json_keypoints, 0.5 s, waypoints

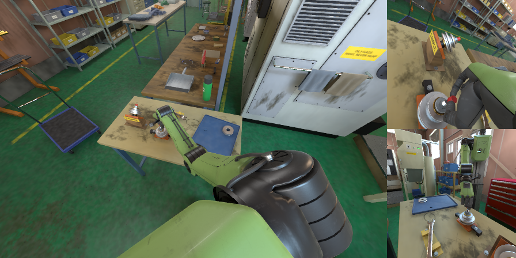R 661 -131 957, 0 0 -100, 100 6 0, 3, tips 18 33 107, 19 58 109, 7 45 63, -10 43 56. Base. Head -32 54. Camera 113 -39 1614, 50 -31 -80, -53 -85 0
{"arm": {"points": [661.5, -130.6, 1076.6, 649.4, -131.6, 956.6, 672.7, -130.1, 956.5], "thumb": [17.8, 32.9, 106.6], "index": [19.3, 57.8, 108.7], "middle": [6.5, 44.8, 63.0], "ring": [-10.0, 42.8, 56.2]}, "base": [0.0, 0.0, 0.000], "head": [-0.559, 0.935]}

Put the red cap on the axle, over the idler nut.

{"arm": {"points": [663.0, -128.1, 1074.1, 653.1, -128.7, 954.1, 673.1, -127.4, 954.1], "thumb": [17.8, 33.9, 105.6], "index": [19.3, 52.8, 105.7], "middle": [6.5, 43.8, 66.2], "ring": [-10.0, 41.8, 58.2]}}
